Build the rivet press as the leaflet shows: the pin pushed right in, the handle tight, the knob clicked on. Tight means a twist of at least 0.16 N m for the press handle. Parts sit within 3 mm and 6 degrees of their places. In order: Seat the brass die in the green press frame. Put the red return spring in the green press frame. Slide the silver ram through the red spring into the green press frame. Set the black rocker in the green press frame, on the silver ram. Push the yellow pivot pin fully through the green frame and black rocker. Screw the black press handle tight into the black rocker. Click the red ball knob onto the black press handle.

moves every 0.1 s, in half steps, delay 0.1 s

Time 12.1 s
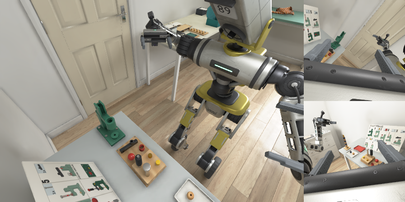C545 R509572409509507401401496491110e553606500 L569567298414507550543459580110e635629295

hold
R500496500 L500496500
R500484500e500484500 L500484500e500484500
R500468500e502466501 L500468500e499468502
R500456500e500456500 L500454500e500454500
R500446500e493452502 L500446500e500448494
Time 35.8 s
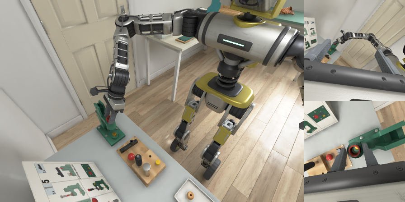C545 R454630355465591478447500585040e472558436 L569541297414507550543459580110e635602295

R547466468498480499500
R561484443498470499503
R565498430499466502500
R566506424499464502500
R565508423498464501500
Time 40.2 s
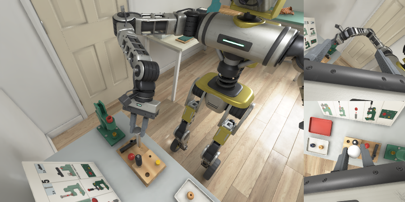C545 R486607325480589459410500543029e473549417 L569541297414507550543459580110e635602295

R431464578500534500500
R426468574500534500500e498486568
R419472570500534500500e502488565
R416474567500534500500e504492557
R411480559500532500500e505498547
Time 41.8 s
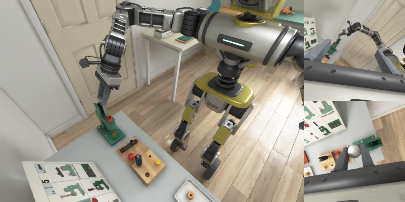C545 R452602354464589474441500581029e473548441 L569541297414507550543459580110e635602295

R502520501
R502528501
R502532501
R500532500
R500534500
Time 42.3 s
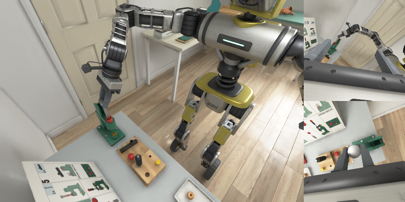C545 R452608354464589474441500581029e473550440 L569541297414507550543459580110e635602295

R500534500
R500538500
R499548502
R502558501
R502556501
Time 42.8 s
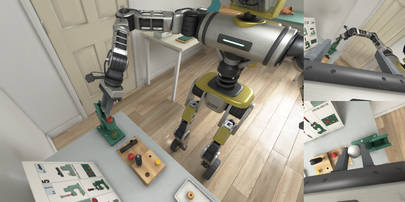C545 R452620354464589474441500581029e472556439 L569541297414507550543459580110e635602295

R500548500
R500534500e499506489
R502522501
R500508500
hold
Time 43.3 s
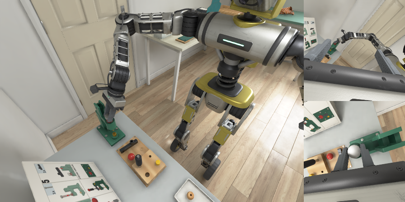C545 R452630354463589474441500581029e472558437 L569541297414507550543459580110e635602295

hold
hold
R500502500500500500513
hold
R500502500
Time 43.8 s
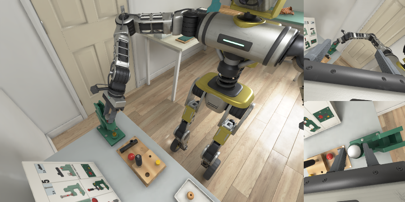C545 R452630354463589473441500581042e472558437 L569541297414507550543459580110e635602295

hold
R505490504
R514468510
R535466508500500500497
R565486500502500499500
R584514492503498497500
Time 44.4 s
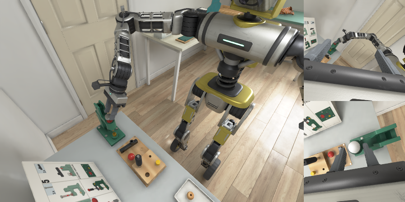C545 R456626355463589473441500581039e473556439 L569541298414507550543459580110e635602295

R590538485503496497497
R582558483502496499495
R573572480501498498500
R554584480501498496500 L500500500
R535594481
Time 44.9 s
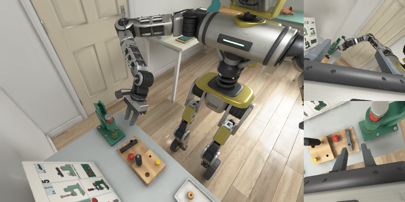C545 R479639351466590474439500579034e473565427 L569541297414507550543459580110e635602295

R517590484e511542457
R505576489e510532467
R498550493e507524483
R499524498e504512495
Re502506501
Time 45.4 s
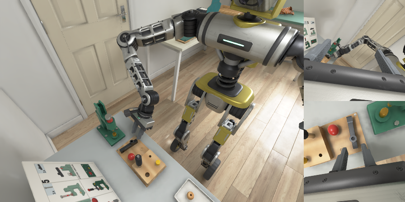C545 R482657348467591475439500579034e475573420 L569541297414507550543459580110e635602295

hold
hold
hold
R497514497
R495530496
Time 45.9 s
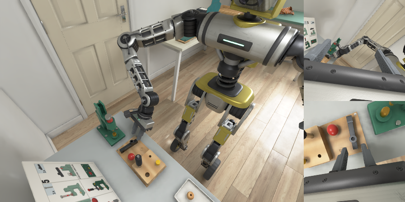C545 R482658348467591474439500579034e475574420 L569541298414507550543459580110e635602295

R493542496
R493544496
R493538496
R497528497
R497514497
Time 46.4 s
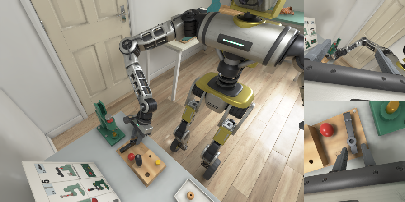C545 R480668347467591474439500579034e477579418 L569541298414507550543459580110e635602295

hold
hold
R500498500500500500466
hold
hold
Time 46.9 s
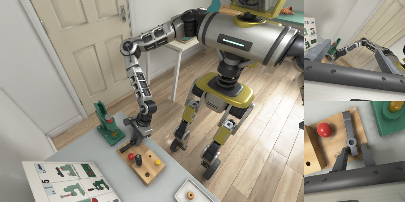C545 R480669346467591474439500579022e477580417 L569541298414507550543459580110e635602295

R500500500
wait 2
R500470500
R498438499500502500500
R494408498498506501500
R493394502498512501500
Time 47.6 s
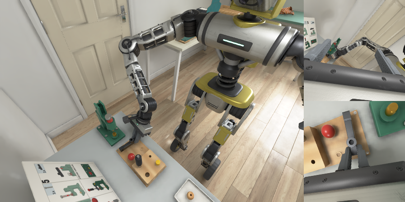C545 R480661347467591475440500580015e475574420 L569541298414507550543459580110e635602295

R487386502498520501500e486446519
R482388503496528501500e489448516
R478400504494534500500e492456512
R475412505494536500500e494460507
R475426505496538501500
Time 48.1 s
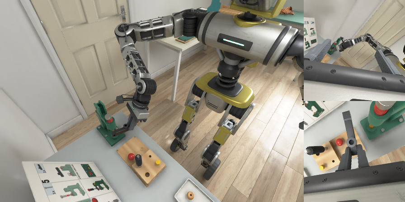C545 R476636347462590479457503590015e473564423 L569541298414507550543459580110e635602295

R475436507495538503500
R475446505493538502500
R475452507493538502500
R475456505494538500500
R477460506494536500500
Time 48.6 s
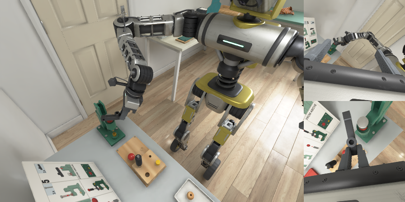C545 R470619349456589489490508599015e472558423 L569541298414507550543459580110e635602294

R477464506495536503500
R477468508495538503500
R477470508496538501500
R477472506494536500500
R479474506493536502500
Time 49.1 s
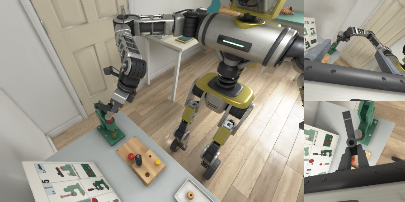C545 R463610351454589500525513596015e472555421 L569541298414507550543459580110e635602294

R479476506495538503500
R477480506495538503500
R477488506495536503500
R479504508495536503500
R481522507494534500500e501506488
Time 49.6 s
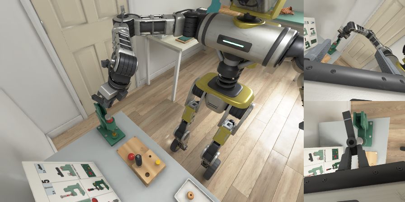C545 R457605353455589511556518581015e473554418 L569541297414507550543459580110e635602295

R486540504496526501500
R493550502498514501500
R498536501499506502500
R499512502
hold
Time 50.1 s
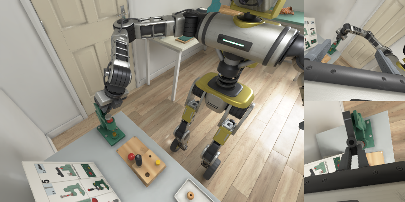C545 R454615354457589517571521568015e473558416 L569541297414507550543459580110e635602295

hold
hold
R500502500
R500508500
R500512500
R500510500
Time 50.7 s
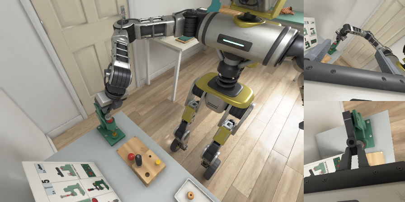C545 R454616354457589517570521568015e473558416 L569541298414507550543459580110e635602295

R500506500
R502504501
R503502503
R505502504
R503502503506502495500
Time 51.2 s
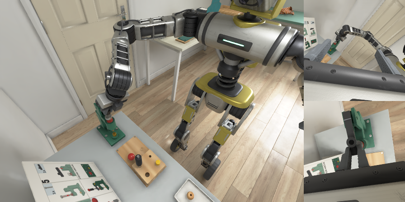C545 R454618354457589517570521568015e473559416 L569541298414507550543459580110e635602295

R502504501512502489500
R498508499520500481500
R499510498521500477500
R499510498515500484500
R501512498
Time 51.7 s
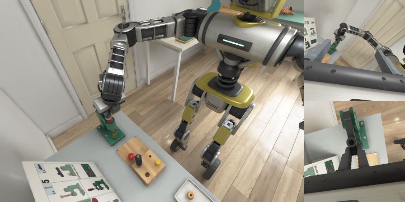C545 R454620354469591528572504569015e475560410 L569541298414507550543459580110e635602295

R499514502
R499514502
R498512501
R498508501
hold
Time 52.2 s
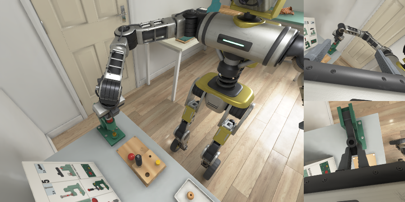C545 R454624354471591530572500569015e475562409 L569541298414507550543459580110e635602295

R499500502
hold
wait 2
R499502502500500500516
hold
hold
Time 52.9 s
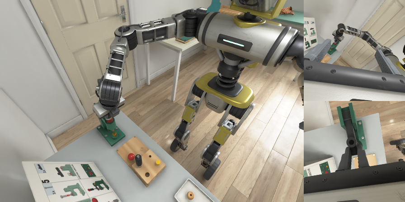C545 R454624354471591530572500569031e475563409 L569541298414507550543459580110e635602295

hold
R504488493
R513466485
R523460478499490498500
R536478471500476492500
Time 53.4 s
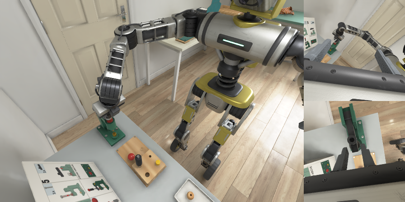C545 R456620352471591530572500570031e475561408 L569541298414507550543459580110e635602295

R541502468501468490500e505492485
R540514470501464490500
R538520472501462490500
R537524473501464488500
R538524472499464489500
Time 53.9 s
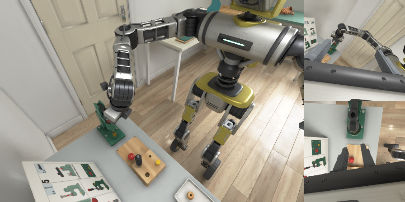C545 R466621345471593521547494588031e477560405 L569541298414507550543459580110e635602295

R540522472499464489500
R540522472501464490500
R538522472501464488500
R538522472500462487500
R539522474499464489500
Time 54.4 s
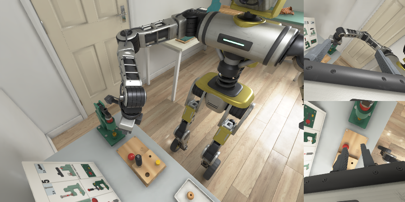C545 R477628337476596512511490599031e479564400 L569541297414507550543459580110e635602295

R539522474499464489500
R539522474501464490500
R539522474501464490503
R540522472499464489500
R539522474499464489500
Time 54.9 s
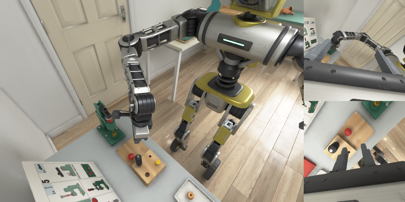C545 R487633330482598506480490597034e481567397 L569541298414507550543459580110e635602295

R539522474501464490500
R539522474501462490500e513506479
R540520472499462489500
R539520474499464489500
R541522475501464490500
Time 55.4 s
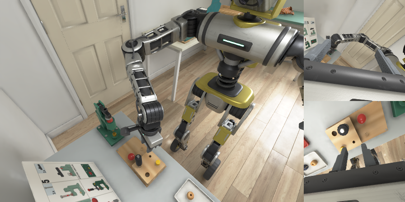C545 R497639323490600501447494585034e484570392 L569541298414507550543459580110e635602295

R539524474501464490500
R538528476501464490500
R533536481499470489500
R523546486500480494500
R512540493501490498500
